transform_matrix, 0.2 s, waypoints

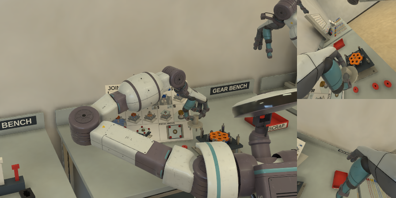R 720 -220 459, 0 0 -100, 100 0 0, 119, tips 21 -13 152, 30 130 154, 6 130 155. L 597 119 176, 1 -2 -100, -37 93 -2, 10, tips 24 -36 133, 26 -78 135, 9 -56 79. Base. Camera -961 575 959, 91 -14 -39, -14 -99 2
right matrix: 0.000 1.000 0.003 0.720 1.000 0.000 -0.002 -0.220 -0.002 0.003 -1.000 0.459; gripper: 0.119; thumb: 0.021 -0.013 0.152; index: 0.030 0.130 0.154; middle: 0.006 0.130 0.155
left matrix: -0.931 -0.365 0.014 0.597 -0.365 0.931 -0.015 0.119 -0.007 -0.019 -1.000 0.176; gripper: 0.010; thumb: 0.024 -0.036 0.133; index: 0.026 -0.078 0.135; middle: 0.009 -0.056 0.079
base: 0.000 0.000 0.000

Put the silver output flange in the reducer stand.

right matrix: 0.000 1.000 0.000 0.719 1.000 0.000 0.000 -0.221 0.000 0.000 -1.000 0.459
left matrix: -0.989 -0.148 0.005 0.595 -0.148 0.989 -0.028 0.014 -0.001 -0.028 -1.000 0.167; gripper: 0.000; thumb: 0.025 -0.049 0.128; index: 0.028 -0.066 0.129; middle: 0.009 -0.056 0.078
base: 0.000 0.000 0.001
